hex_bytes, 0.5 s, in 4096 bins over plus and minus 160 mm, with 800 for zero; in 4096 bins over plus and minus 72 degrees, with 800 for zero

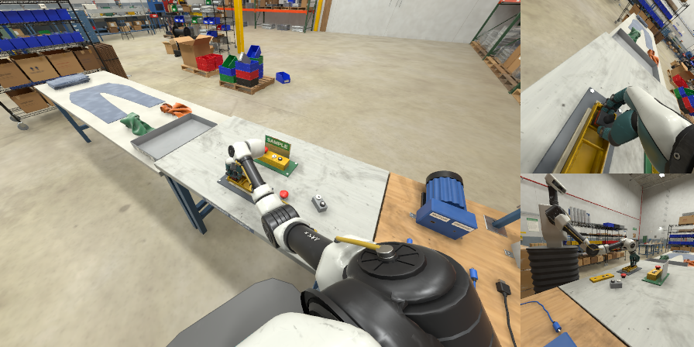R -120 604 584, 0 100 0, -83 0 56, 24, tips 15 26 124, 23 64 126, 6 65 125, -10 43 56, -22 42 51. Base. Head -30 45. Camera 648, 0 71 70, 100 0 0

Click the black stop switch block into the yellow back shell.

8137EC8B27FA8017FAE89800800800800800800800800800800800800800800800800800800800800
